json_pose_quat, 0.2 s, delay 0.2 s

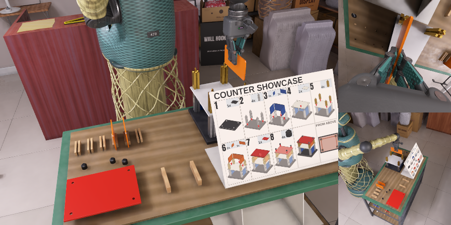R 673 139 1063, -1 -1 -100, -16 -99 1, 3. Camera 1474 -425 1491, -78 29 -56, 39 92 -8
{"arm": {"position": [0.673, 0.139, 1.063], "rotation": [0.003, 0.997, -0.078, -0.006], "gripper": 0.003}}

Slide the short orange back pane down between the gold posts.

{"arm": {"position": [0.674, 0.139, 1.043], "rotation": [0.008, 0.997, -0.080, -0.006], "gripper": 0.000}}
